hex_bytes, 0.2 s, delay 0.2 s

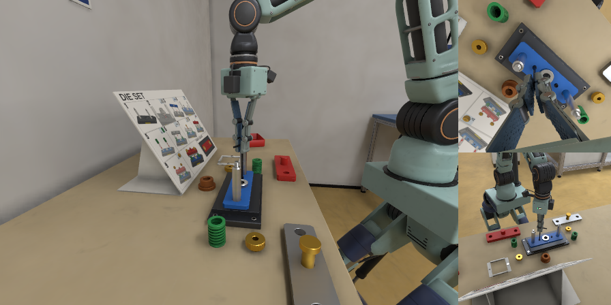R 32 141 507, -1 100 0, 73 0 -68, 4. Base. Camera 272, 0 30 95, 100 1 0

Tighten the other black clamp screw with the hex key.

7FA803803802801287FFF800800800
